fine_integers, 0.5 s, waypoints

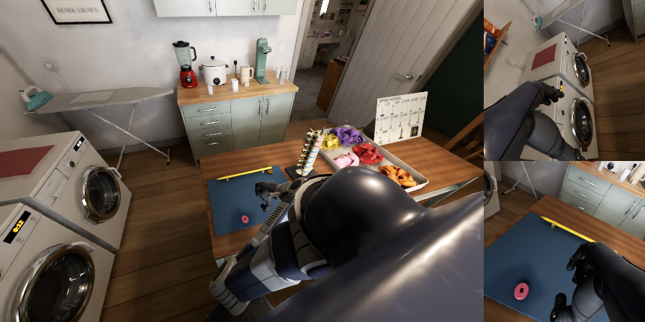R 318 -335 951, 12 27 -96, 92 -39 1, 25, tips 16 19 106, 16 74 107, 6 44 74, -10 40 66, -21 39 60. L 494 348 1274, 0 0 -100, -100 0 0, 96, tips 15 12 123, 21 -106 124, 4 -106 125, -13 -107 122, -28 -104 102. Base. Head -40 45. Camera 94 -52 1536, 54 -46 -70, -64 -76 0
31836,-33519,95150,-24645,-16364,-3790,2476,1600,1918,10626,1639,7416,10738,579,4371,7431,-971,4006,6642,-2134,3914,5984,49418,34818,127357,22192,-22196,-10,9600,1509,1204,12307,2107,-10567,12423,401,-10620,12530,-1251,-10689,12154,-2811,-10438,10221,0,0,0,-7003,7792

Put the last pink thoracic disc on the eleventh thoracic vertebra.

32718,-26565,88893,-21824,-19518,-3206,2464,1685,1860,10639,1624,7428,10741,578,4294,7441,-976,4086,6586,-2089,3928,6011,49424,34842,127336,22199,-22201,0,9600,1509,1204,12307,2107,-10567,12423,400,-10620,12530,-1251,-10689,12155,-2811,-10438,10221,-6,10,5,-6989,7791
